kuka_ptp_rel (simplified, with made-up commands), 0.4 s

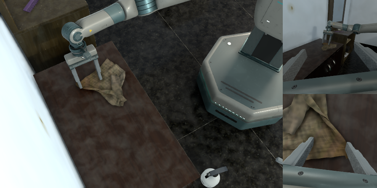R joints 63 49 -36 43 -108 93 -78, 698 -608 529, 15 27 -95, 88 -47 1, 86. L joints 47 41 -22 92 -52 73 -42, 629 176 807, 4 -100 -7, -98 -5 21, 128. Torso joints 349. Camera 1133 -57 1664, -40 -25 -88, -55 83 1

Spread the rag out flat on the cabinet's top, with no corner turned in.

R: PTP_REL {A1 4.17, A2 -2.80, A3 -1.46, A4 -8.79, A5 -1.68, A6 -0.78, A7 -4.55}
R: GRIP(107.8)
